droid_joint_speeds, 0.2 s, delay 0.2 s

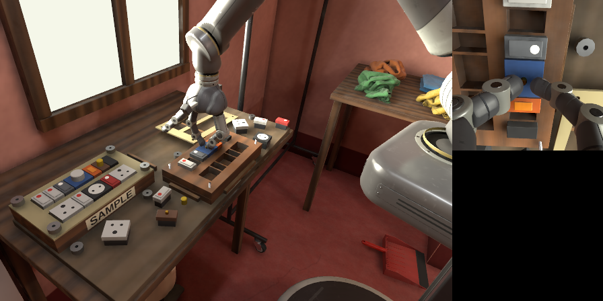R joints -32 40 -14 101 1 48 -18, 572 198 93, -2 0 -100, 96 28 -2, 7, tips 0 -17 174, 30 123 158, 0 13 177, -30 124 157. Torso joints 769. Camera 4 662 566, 59 -57 -57, -66 -75 7

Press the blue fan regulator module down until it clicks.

[0.00, -0.01, 0.00, 0.00, 0.00, 0.00, 0.00, 0.94, 0.000, 0.018, -0.006, 0.000, -0.010, 0.009, 0.000, -0.044, -0.012, 0.000, -0.016, 0.016, -0.002]
